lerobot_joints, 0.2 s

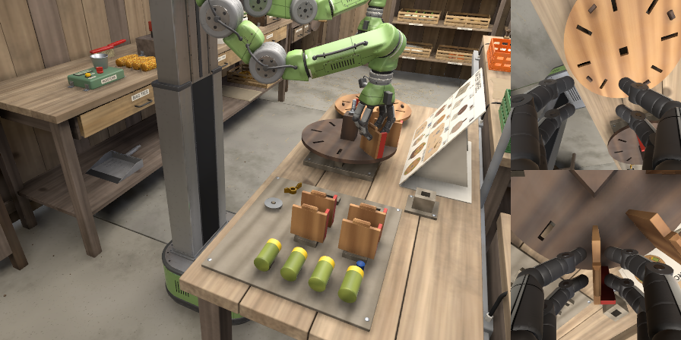R joints -17 19 16 74 127 139 99, 544 -51 943, 2 1 -100, 70 71 2, 19, tips 18 -17 146, 18 17 146, -18 18 146, -18 -17 146. L joints 40 -13 80 42 116 157 -127, 401 443 1026, -5 -13 -99, 94 -35 0, 50, tips 18 33 147, 18 -33 147, -18 -33 147, -18 33 147. Torso joints 818. Base. Camera 680 -1100 1414, -37 77 -52, 90 44 1
{"right_j1.pos": -17.4, "right_j2.pos": 18.7, "right_j3.pos": 16.3, "right_j4.pos": 74.4, "right_j5.pos": 127.2, "right_j6.pos": 138.7, "right_j7.pos": 98.8, "right_grip.pos": 15, "right_thumb_x.pos": 18.3, "right_thumb_y.pos": -17.4, "right_thumb_z.pos": 146.2, "right_index_x.pos": 18.4, "right_index_y.pos": 17.4, "right_index_z.pos": 146.5, "right_middle_x.pos": -18.4, "right_middle_y.pos": 17.6, "right_middle_z.pos": 146.3, "right_ring_x.pos": -18.4, "right_ring_y.pos": -17.2, "right_ring_z.pos": 146.1, "left_j1.pos": 39.9, "left_j2.pos": -12.8, "left_j3.pos": 80.0, "left_j4.pos": 42.3, "left_j5.pos": 116.0, "left_j6.pos": 157.5, "left_j7.pos": -126.7, "left_grip.pos": 39, "left_thumb_x.pos": 18.4, "left_thumb_y.pos": 33.0, "left_thumb_z.pos": 146.8, "left_index_x.pos": 18.4, "left_index_y.pos": -32.5, "left_index_z.pos": 146.7, "left_middle_x.pos": -18.4, "left_middle_y.pos": -33.4, "left_middle_z.pos": 146.8, "left_ring_x.pos": -18.4, "left_ring_y.pos": 33.2, "left_ring_z.pos": 147.0, "t1.pos": 818.4, "forward.pos": 0.0, "left.pos": 0.0, "turn_left.pos": 0.0}

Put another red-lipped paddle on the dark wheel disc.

{"right_j1.pos": -17.3, "right_j2.pos": 18.0, "right_j3.pos": 19.9, "right_j4.pos": 74.6, "right_j5.pos": 122.9, "right_j6.pos": 144.4, "right_j7.pos": 94.1, "right_grip.pos": 15, "right_thumb_x.pos": 18.3, "right_thumb_y.pos": -16.9, "right_thumb_z.pos": 145.7, "right_index_x.pos": 18.4, "right_index_y.pos": 17.4, "right_index_z.pos": 146.5, "right_middle_x.pos": -18.4, "right_middle_y.pos": 17.2, "right_middle_z.pos": 146.1, "right_ring_x.pos": -18.4, "right_ring_y.pos": -16.8, "right_ring_z.pos": 145.9, "left_j1.pos": 39.9, "left_j2.pos": -12.8, "left_j3.pos": 80.0, "left_j4.pos": 42.2, "left_j5.pos": 116.0, "left_j6.pos": 157.5, "left_j7.pos": -126.7, "left_grip.pos": 40, "left_thumb_x.pos": 18.4, "left_thumb_y.pos": 33.1, "left_thumb_z.pos": 146.7, "left_index_x.pos": 18.4, "left_index_y.pos": -32.5, "left_index_z.pos": 146.7, "left_middle_x.pos": -18.4, "left_middle_y.pos": -33.5, "left_middle_z.pos": 146.6, "left_ring_x.pos": -18.4, "left_ring_y.pos": 32.7, "left_ring_z.pos": 146.7, "t1.pos": 818.4, "forward.pos": 0.0, "left.pos": 0.1, "turn_left.pos": 0.0}
